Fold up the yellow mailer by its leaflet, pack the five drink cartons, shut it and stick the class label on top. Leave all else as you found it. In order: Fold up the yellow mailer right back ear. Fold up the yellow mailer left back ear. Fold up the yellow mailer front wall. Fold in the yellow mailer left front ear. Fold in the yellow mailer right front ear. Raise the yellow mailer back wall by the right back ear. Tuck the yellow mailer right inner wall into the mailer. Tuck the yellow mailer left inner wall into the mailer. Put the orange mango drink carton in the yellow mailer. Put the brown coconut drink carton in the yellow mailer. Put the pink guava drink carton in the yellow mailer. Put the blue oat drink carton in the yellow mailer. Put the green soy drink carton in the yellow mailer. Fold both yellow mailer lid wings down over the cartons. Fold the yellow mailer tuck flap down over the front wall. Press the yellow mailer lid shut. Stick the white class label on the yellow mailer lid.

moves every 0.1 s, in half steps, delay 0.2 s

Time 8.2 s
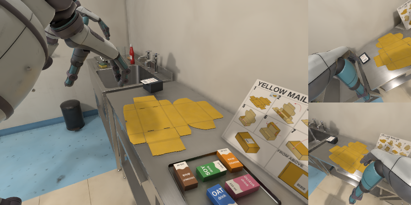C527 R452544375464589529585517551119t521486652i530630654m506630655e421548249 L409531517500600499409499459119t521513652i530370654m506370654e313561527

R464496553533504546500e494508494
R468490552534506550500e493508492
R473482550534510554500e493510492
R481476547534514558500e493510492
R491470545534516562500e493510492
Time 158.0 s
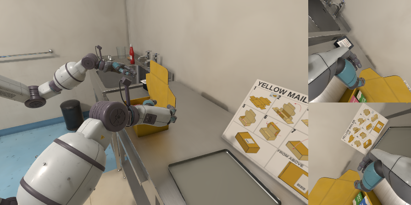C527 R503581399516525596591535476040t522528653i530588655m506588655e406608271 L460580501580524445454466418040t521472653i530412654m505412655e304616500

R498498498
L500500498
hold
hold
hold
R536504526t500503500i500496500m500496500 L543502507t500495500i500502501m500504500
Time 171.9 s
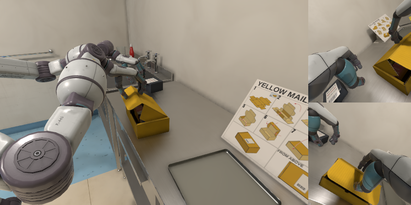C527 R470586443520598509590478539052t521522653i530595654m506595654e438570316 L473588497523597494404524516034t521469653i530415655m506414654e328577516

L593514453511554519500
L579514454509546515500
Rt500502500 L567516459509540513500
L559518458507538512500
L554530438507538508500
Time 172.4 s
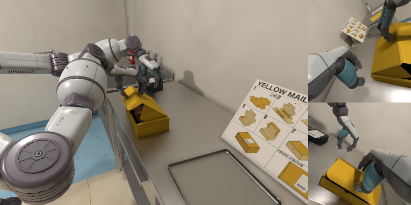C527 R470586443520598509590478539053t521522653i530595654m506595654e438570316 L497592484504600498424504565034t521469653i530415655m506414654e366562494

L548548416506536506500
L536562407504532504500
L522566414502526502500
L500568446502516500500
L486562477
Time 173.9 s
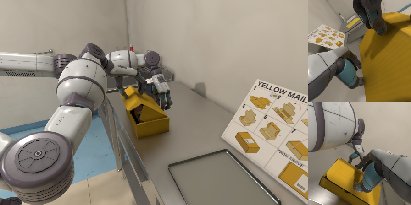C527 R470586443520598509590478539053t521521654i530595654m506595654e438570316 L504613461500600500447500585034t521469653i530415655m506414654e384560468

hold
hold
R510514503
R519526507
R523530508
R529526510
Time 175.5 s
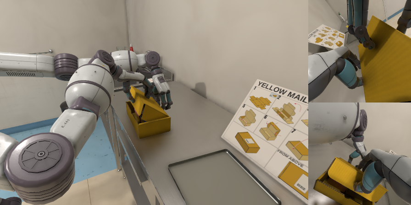C527 R478592445522597509589476539053t521521653i530594654m506594654e438573317 L504613461500600500447500585034t520469653i530415655m506414654e384560468

R488530495510500475500t501508500i499500500m500501500
R488532495510500473500
R488530495508500475500e487528479
R494522498505500486500t500503500i500499500e491516487
R500510500504500494500m500499500e496506496 Lt504500501
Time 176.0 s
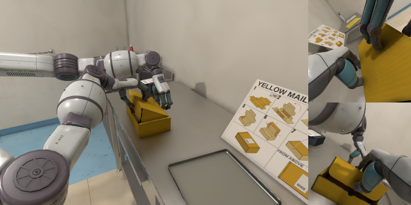C527 R475599444541590517582455536049t522523653i529592654m506593654e434581310 L504613461500600500447500585034t521469653i530415655m506414654e384560468

Rt500504500i501496500m500497500
Lt504500501
Rt500505499
R500504500t500504500i500498500 Lt505500500
R494506498497500508500t500501500i499500500m500500499
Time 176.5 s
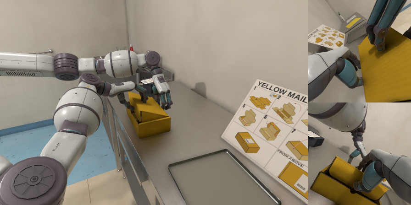C527 R474601444545587518580451535047t521523653i530591655m506591655e434582310 L504613461500600500447500585034t521469654i530415655m506414654e384560468

R490510497493500519500t500499500i500501500m500501500
R490510497492500525500
R490510497492500525500t500501500i501500500m500499500
R490510497490500525500t500501500i500501500m500499500e507484512 Lt502499499
R492510497490500525500t500497500i500503500m500501500
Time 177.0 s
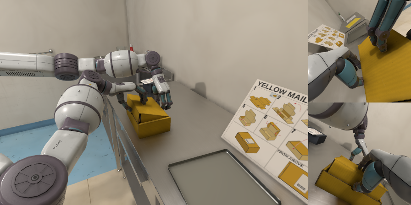C527 R472602443534593514586463537053t521521653i530593655m506595655e434581311 L504613461500600500447500585035t523470654i530415655m506414654e384560468

R494508496492500523500t500494500i500506500m500504499 Lt500499499
R496512496491500521500t500492500i500508500m500507499
R498512500491500521500m500506499 Lt499499500
R502512500491500521500 L500500500
R502516500493500515500m500503500 Lt499500501
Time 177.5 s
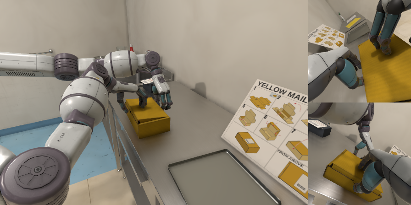C527 R469605442514599506591484539065t521515654i530600655m506602654e435578315 L504613461500600500447500585034t523469653i530415655m506414654e384560468

R502518500
R500516500m500499501 Lt499500501
R500512500m500497501
hold
hold
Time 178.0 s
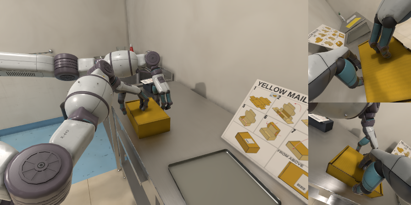C527 R469608442507600503592493539070t521513654i530602655m506605654e435579316 L504613461500600500447500585034t522469654i530415655m506414654e384560468

Rm500496500
Rm500496500 Lt500500499
R500504498t500501500i500499500m500497500 L502492502i500499499
R504474496500496502500t500505500i500495500m500495500e508480493 L509450507500496500500t500504499i500497499m500497500
R510440493502492502500t500508500i500491500m500492500e513466489 L511406515500492498500t500504500
R515436489504484500500t500511500i500489500m500490500e510468473 L496404524496484494500e472484558
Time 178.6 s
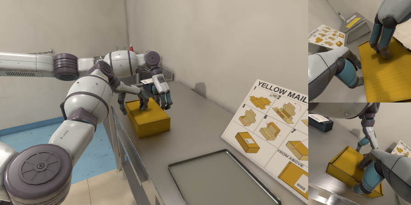C527 R469608442507600503591492540069t521514654i530602655m506603654e436578316 L504611461500600500447500585034t522469653i530415654m506414654e384559469

R517466483506474498500t500509500i500495500m500494500e503484458 L474436534493474490500
R523484482506472498500t500503500i500496500m500495500 L463458545491470489500
R531484482508468497500t500498500i500499500m500499500 L456458555489464485500
R535486478510464497500t501506498i500494499m500497499 L444462564485458483500
R536484471512460497500t500502500i500499500m500498500 L433464571485452479500
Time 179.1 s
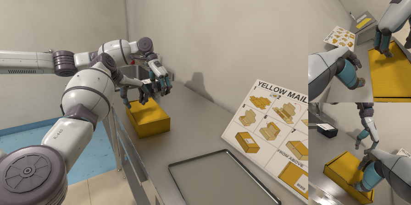C527 R475596438508599509580488559047t521524654i530590655m506592654e437572305 L499590471509600496428509569040t521472653i530412654m506411655e369563490

R538480469512456495500t500506499i500497500m500498500 L423458577484446477500
R542480469512454495500t500498501i500502501m500501501 L420464586484444473500e358546586
R542482469514454497500t500499500i500502500m500499500 L424478595486444471500e359542572
R544482469514454497500 L433498603492446470500
R546484469512454497500m500499500 L443520606498450470500
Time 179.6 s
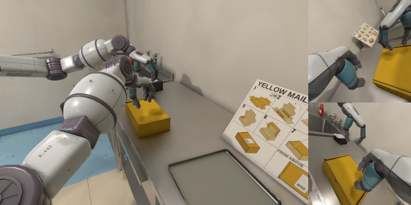C527 R484591432506598520553480582042t521527653i530588655m506591655e435569291 L482580490530595494410531530040t521472653i530412654m506411655e333576513

R548482469512454495500 L453532607502454470500
R546482471514454495500 L457538609504456472500
R546482471512452497500 L457540609504456472500
R546480471512452497500 L457540609506454472500
R546480473512452495500 L461542609506454472500
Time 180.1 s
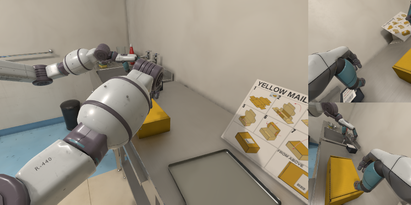C527 R497585423498594533509467594044t521526653i530590654m506590654e435570292 L468586523555582514419557486040t521472653i530412654m506411654e308592516

R546484473510454495500 L463542609508454471500
R539486477508460497500 L468538592508460475500
R519492489504478500500 L480526552505476488500
L493510517
R498500498
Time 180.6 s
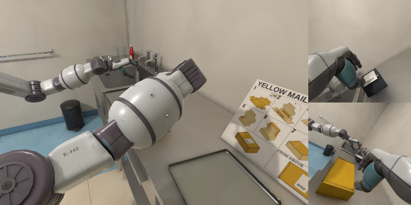C527 R506581418489591540475458588044t521526653i530590654m506590654e439568307 L460594547563569536441572464040t521473653i530412654m506411654e302613502

Re502492496
hold
hold
hold
hold
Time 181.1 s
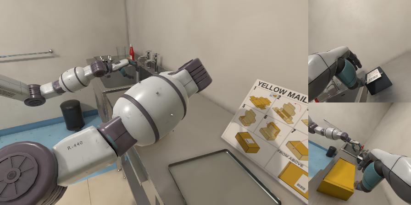C527 R506581417488591539475459588044t521526653i530590654m506590654e439567306 L460594548562568538442573464040t521473653i530412654m506411655e303614501

R498498498
L498500498
R500500498
L500500500
hold
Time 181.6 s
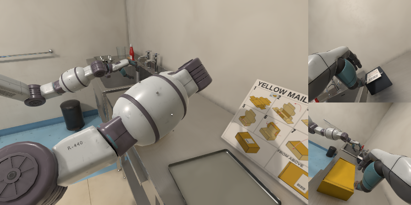C527 R506581417488591539475459588044t521526653i530590654m506590654e439567306 L460594548562568538442573464040t521473653i530412654m506411654e303614501

L502502500
L514528495502500498500
L531558490504500494500e523534460
L550576493504500494500
L556568502504500494500
L553544512
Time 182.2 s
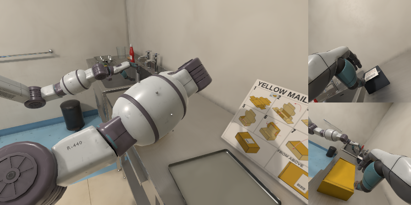C527 R505581417488591539475459588044t521526653i530590654m506590654e439567306 L464602547564566539444575465040t521473653i530412654m506411654e307619495

L545522519
L529504516
hold
hold
hold
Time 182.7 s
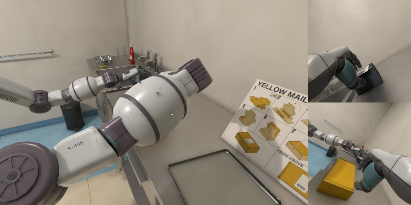C527 R506581417488591539475459588044t521526653i530590654m506590654e439567306 L476610550565565540445576466040t521473653i530412654m506411654e317620490

hold
hold
Lt500497500i500501500m500503500
Lt500495500i500503500m500505500
Lt500495500m500505500
Lt500496500i500503500m500505500
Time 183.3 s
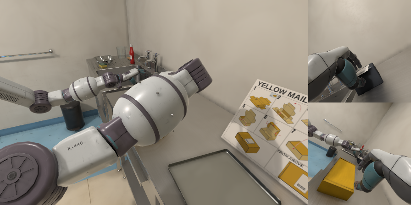C527 R506581417488591539475459588044t521526653i530590654m506590654e439567306 L475610550565564540445577466036t522470653i530413654m506414655e317620490

Lt500496500i500503500m500505500
Li500503500m500505500
Lt500497500i500503500m500505500
Lt500497500i500503500m500505500
Lt500496500i500503501m500505500
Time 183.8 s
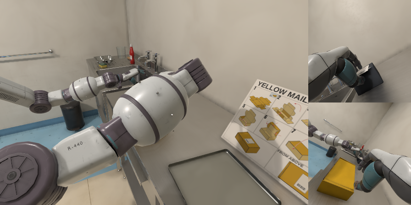C527 R506581417488591539475459588044t521526653i530590654m506590654e439567306 L475610550565564540445577466024t522465653i530418654m506422655e317620490

Lt500496500i500503501m500505500
Lt499496500i500504500m500505500
Lt499496500i500506500m500505500
Lt500496500i500506500m500505500
Lt500496500i500506500m500505500
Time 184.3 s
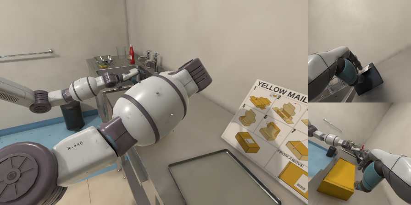C527 R506581417488591539475459588044t521526653i530590654m506590654e439567306 L475610550565564540445577466012t521459653i530424655m506429655e317620490

Lt500495500i500506500m500500499
R500500500 Lt500501500i500506500m500500499
Li500506500
Lt500497499i500502499m500503499
Lt501491498i500503498m500504499
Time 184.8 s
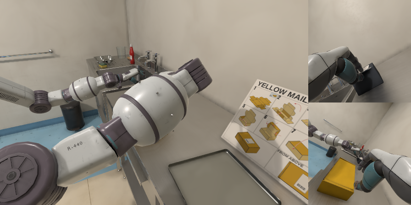C527 R506581417488591539475459588044t521526653i530590654m506590654e439567306 L475610550565564540446577466006t521458653i530432656m506431655e317620490

Lt501487497i500505497m500504499
Lt501490497
L502504502t501494498i500506498m500505498
Li500507498
Lm500505498
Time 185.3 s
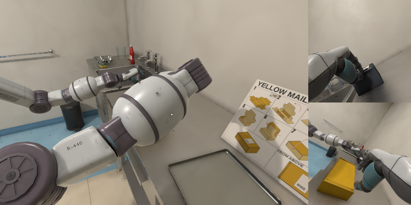C527 R506581417488591539475459588044t521526653i530590654m506590654e439567306 L475609550565564540446577466000t521452652i530431655m506431655e317620490

hold
L498500500t501496499i499505498m500504498
L494488496t500497499i499504498
L487470493
L483444489t500498500i500503499
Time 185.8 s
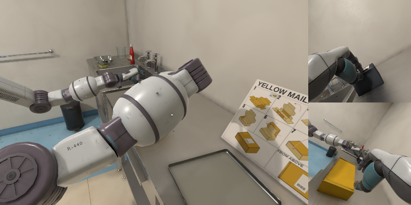C527 R506581417488591539475459588044t521526653i530590654m506590654e439567306 L475609550565564540446577466000t522452652i530432654m505432654e317620491

L483424491498500502500i500501500
L492416495496500504500e497456546
L495416490496500506500m500501500
L500418472498504506500
L502428446500506506500i500502499
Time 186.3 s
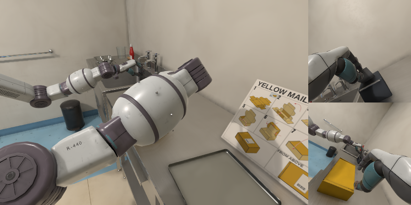C527 R506581417488591539475459588044t521526653i530590654m506590654e439567306 L472590547564566539444575465000t521452653i530433654m506434653e315612499

L506452415504510506500
L513478393506512506500e512498495
L518494384506514506500i500502500
L518498384506514506500
L516502385504514506500
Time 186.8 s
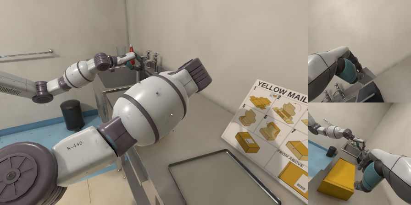C527 R506581417488591539475459588044t521526653i530590654m506590654e439566306 L475579521564568536436573475000t521452653i530434654m505434654e318609500

L516502383504514504500t500497499m501502499e523510480
L516500385506514504500e525508480
L516500383506514506500e529506478
L518500382506514506500e532506476
L518500382506514504500e534506474
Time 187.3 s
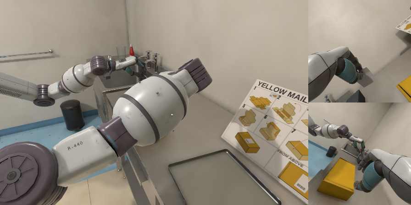C527 R506581417488591539475459588044t521526653i530590654m506590654e439567306 L479579493565569533431571486000t522452653i530434654m506435654e325612494

L516502385506514506500
L516498385506514506500
L516500385504514506500
L518500382504514504500e542500467
L518498382506514504500
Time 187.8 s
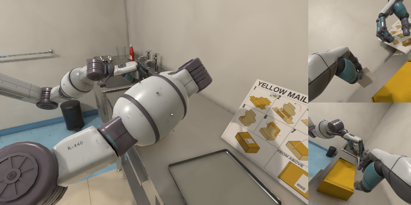C527 R506581417488591539475459588044t521526653i530590654m506590654e439567306 L484579458565570528427568500000t522452653i530434654m506435654e335614486

L513500403506512504500
L506502447
hold
hold
hold
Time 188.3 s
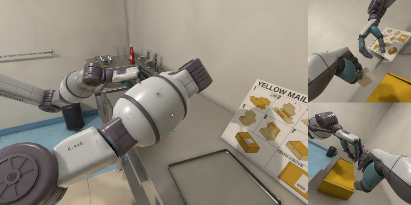C527 R506581417488591539475459588044t521526653i530590654m506590654e439567306 L487579441566570527426567507000t522452653i530434654m506435654e343614479

hold
L500516504488490497500
L499532508475480492500
L496542506471474490500
R500500502 L495538508473474488500e481556431
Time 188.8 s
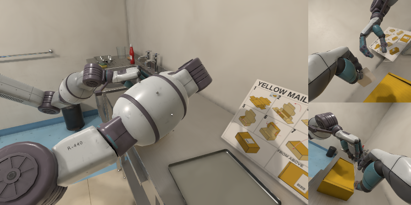C527 R506581417488591539475459588044t521526653i530590654m506590654e439567306 L486582443566571524427569496000t522452653i530434654m506435654e341619474

R497508510 L486538501481482491500
R493516521 L476540494
R492520527 L471536490
R494520528 L473536492500498500500
R496522526 L477538492
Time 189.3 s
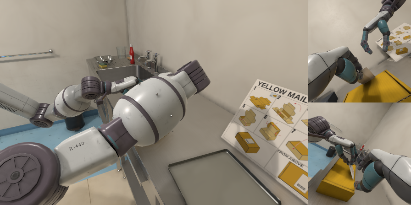C527 R505583421488591539475459588044t521526653i530590654m506590654e439568308 L482592442567571523433571477000t522452653i530434654m506435654e334630463

R496520524500498498500 L483538491
R494520524 L488536495
R494520524500500500500 L492532497
R495514514 L496520498e488504503
hold
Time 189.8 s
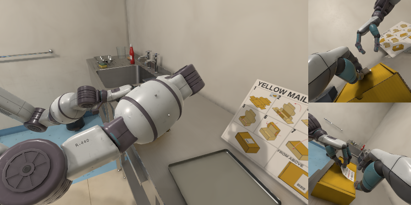C527 R503589427488591539474459588044t521526653i530590654m506590654e438571313 L478602441567571523433571477000t522452653i530434654m506435653e327635460

hold
hold
R486510531
R472520562e498508530 L500500500
R465528577500498500500e497510538
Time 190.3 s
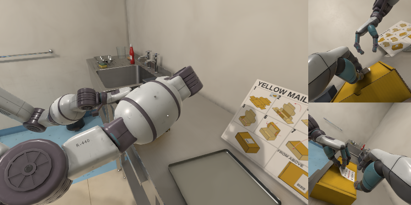C527 R502590430488591539474459588044t521526653i530590654m506590654e438571314 L478603440567571523433571477000t521452653i530434654m506435653e327635461

R469524572e497510538
R467528570
R469526566
R477528548
R490532525
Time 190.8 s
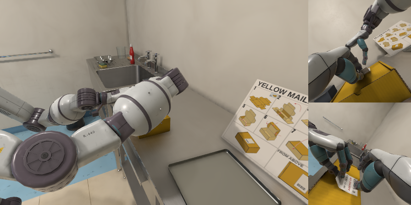C527 R492598451488591539474459587044t521526653i530590654m506590654e437575325 L478603441567571523433571477000t521452653i530434654m506435653e327635461

R496532506
R500528500
R500516500
R500510502500498500500
R500508502t500498501
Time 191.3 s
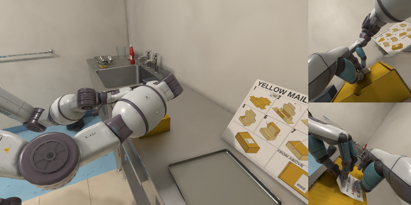C527 R492604452488591539474459587042t522528653i530590654m506590654e435578328 L477602440567571523433571477000t521452653i530434654m506435653e327635461

R500508502500500500500t500497501
hold
Rt499496501
Lt500498499m500501500
Rt500495501 L500498502t500499500i500501500m500501500
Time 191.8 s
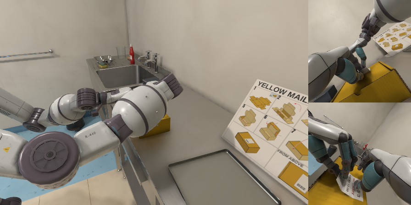C527 R491604452488592538473460588041t522528653i530590654m506590654e435578328 L477603440567571523433571477000t521452653i530434654m506435653e327635461

L500498500t500501500i500499500m500499500
Rt500494501 L498498500
L496498500t500501500i500498500m500498500
L490498497t500501500
Rt499494500 L481496493t499503500i500497500m500497500
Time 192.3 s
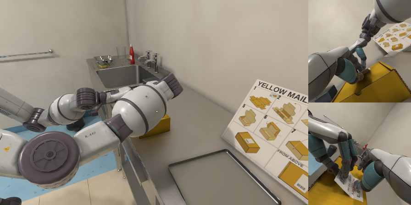C527 R492603452488592538473460588042t522528653i530590654m506590654e435578328 L477602440567571523433571477001t522454653i530432654m506433654e327635461

Rt498493500 L475494490t500508500i500492500m500492500
Rt496493500 L471494488t500512499i500490500m500489500
Rt496493501 L467494486t500512499
L465492486t500505500m500495501
L459486485t500499501i500498500e482508503
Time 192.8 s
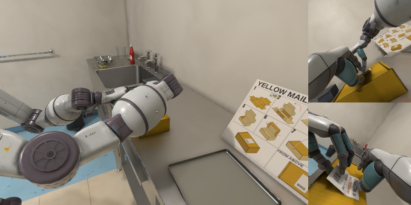C527 R491604453488592538473460588043t523527653i530590654m506590654e435578328 L470601438567570523433571477022t521465652i530423654m506423654e322637460

Rt497493501 L453480481e482506503
L446472478t500497500e482508499
Rt496492500 L446466478e486506497
L467478486t500499500e494502498
hold
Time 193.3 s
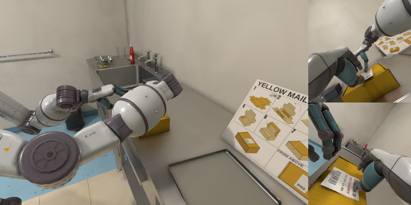C527 R491603453488592538473460588043t522527653i530590654m506590654e435578328 L457595432567570523433571477022t521464653i530421654m506421655e317639460

L504502502
hold
Rt496493501
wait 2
L504502500
Rt496492501
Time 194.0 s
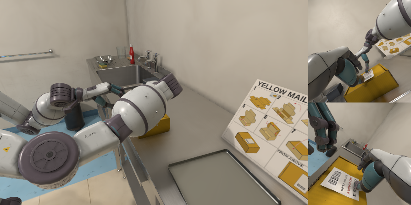C527 R491603453488592538473460588043t522526653i530590654m506590654e435578328 L455593432567571523433571477022t521463653i530421654m506421655e317639460

hold
hold
R506510502 L477486538498504504500
R510510501 L449472574497508510500e466472583
R510510505 L436464591497508512500e455460603
R511510507 L436464591497508512500e453454601
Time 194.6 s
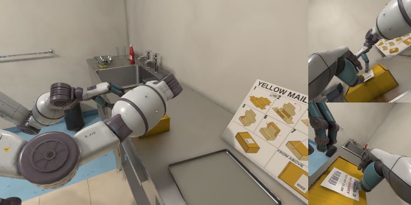C527 R492603452488591539473460587043t522527653i530590654m506590654e436578329 L452592436566572522431569478022t521463653i530421654m506421655e314636468

R512512503t495492500 L438464587497510512500e447450598
R512512501 L438466587497510514500e443446596
L438466587495508514500e438438592
Rt494493500 L438466588495508512500e432432589
L438464588497508512500
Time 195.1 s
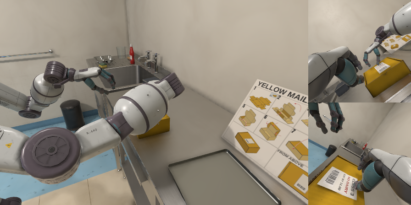C527 R493603453488592538473460588045t522525653i530590654m506590654e436576331 L432581461558580514422560483022t521463653i530421654m506421655e298623494

Rt494494500 L441468580497508512500
L465478551497506508500
Rt495495500 L491494519498502504500
hold
Rt496496500
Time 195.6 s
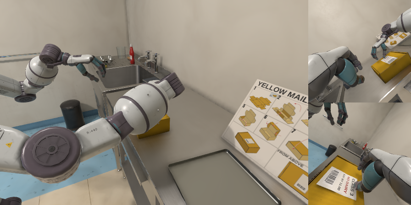C527 R493603454488592538473460588046t520524653i530590654m506590654e436577331 L419575476553585508417553486022t521463653i530421654m506421655e284609508

Rt496496501
hold
Rt497495501 L500502504
L502504504
Rt497496500
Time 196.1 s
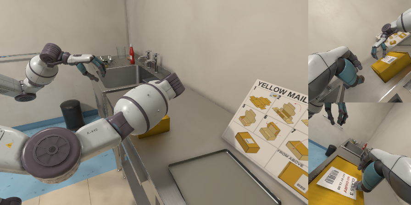C527 R493603453488592538473460588044t520525654i530590654m506590654e436576331 L420575476552585509416553486022t521463653i530421654m506421655e284609508

hold
Rt498496500
hold
R492512497
R475514490e496516466
R461514485
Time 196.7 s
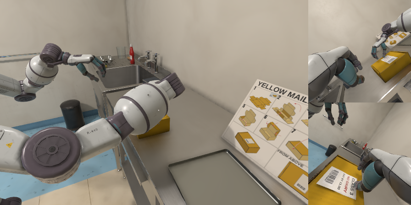C527 R493603453488592538473460588044t519526653i530590654m506590654e436577330 L420575477552585509416553486022t521463653i530421654m506421655e284609508

R453514483t504495501
R453514481502502502500t505494501
R453514481t507494501
R453516481t508493501
R453518483500500504500t509493502e491518455
